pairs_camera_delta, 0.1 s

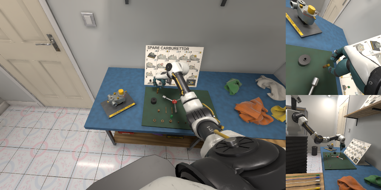R 112 -63 852, -4 63 78, -83 -46 32, 23, tips 15 27 125, 23 66 126, 6 65 126, -10 40 66, -21 39 59. Base. Head -26 49. Camera 694, 0 -65 -76

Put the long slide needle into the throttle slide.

position x=+0 y=+2 z=+3 thumb thumb_x=+0 thumb_y=+0 thumb_z=+0 index index_x=+0 index_y=+0 index_z=+0 little little_x=-1 little_y=+0 little_z=+0 | base forward=+0 left=+0 turn_left=+0.0 | head pan=+0.1 tilt=+0.0
